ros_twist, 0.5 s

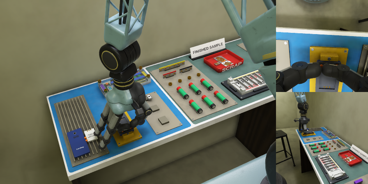R 568 103 39, 0 -1 -100, 0 100 -1, 0, tips 0 -13 158, 30 105 172, 0 10 160, -30 103 173. Base. Camera -24 287 670, 73 -28 -62, -40 -91 -7

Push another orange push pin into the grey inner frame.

twist: {linear: {x: 0.000, y: 0.000, z: -0.009}, angular: {x: 0.00, y: 0.00, z: 0.00}}
gripper: {position: 0.000}
thumb: {thumb_x: 0.000, thumb_y: 0.007, thumb_z: -0.005}
index: {index_x: 0.000, index_y: 0.000, index_z: 0.000}
middle: {middle_x: 0.000, middle_y: -0.013, middle_z: -0.011}
ring: {ring_x: 0.000, ring_y: 0.000, ring_z: 0.000}
cmd_vel: {linear: {x: 0.000, y: 0.000}, angular: {z: 0.000}}
